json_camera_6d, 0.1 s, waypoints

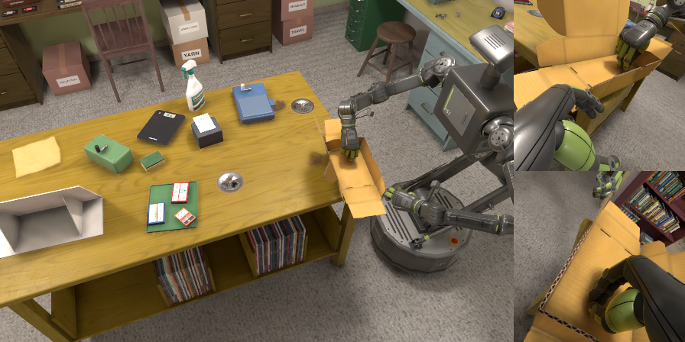R 424 -69 1813, 1 66 75, 12 74 -66, 1, tips 16 41 122, 23 57 124, 6 57 125, -10 40 64, -21 40 58. L 591 87 1646, 23 -17 96, 96 20 -19, 62, tips 15 -8 124, 24 -86 125, 6 -85 125, -10 -41 66, -21 -39 60. Base. Camera 2125, -3 -65 -76
{"right": {"position": [0.424, -0.069, 1.813], "rotation": [0.993, -0.095, 0.070, 0.118, 0.745, -0.657], "gripper": 0.001, "thumb": [0.016, 0.041, 0.122], "index": [0.023, 0.057, 0.124], "middle": [0.006, 0.057, 0.125], "ring": [-0.010, 0.040, 0.064], "little": [-0.021, 0.040, 0.058]}, "left": {"position": [0.591, 0.087, 1.646], "rotation": [0.157, -0.965, -0.209, 0.962, 0.197, -0.191], "gripper": 0.062, "thumb": [0.015, -0.008, 0.124], "index": [0.024, -0.086, 0.125], "middle": [0.006, -0.085, 0.125], "ring": [-0.010, -0.041, 0.066], "little": [-0.021, -0.039, 0.060]}, "base": [0.000, 0.000, 0.000]}

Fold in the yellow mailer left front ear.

{"right": {"position": [0.425, -0.064, 1.823], "rotation": [0.993, -0.098, 0.066, 0.117, 0.754, -0.646], "gripper": 0.009, "thumb": [0.015, 0.035, 0.124], "index": [0.024, 0.059, 0.126], "middle": [0.006, 0.058, 0.124], "ring": [-0.010, 0.040, 0.065], "little": [-0.021, 0.040, 0.057]}, "left": {"position": [0.550, 0.088, 1.647], "rotation": [0.081, -0.974, -0.211, 0.985, 0.111, -0.130], "gripper": 0.063, "thumb": [0.015, -0.008, 0.124], "index": [0.024, -0.087, 0.126], "middle": [0.006, -0.086, 0.125], "ring": [-0.010, -0.040, 0.066], "little": [-0.020, -0.039, 0.060]}, "base": [0.000, 0.000, 0.000]}
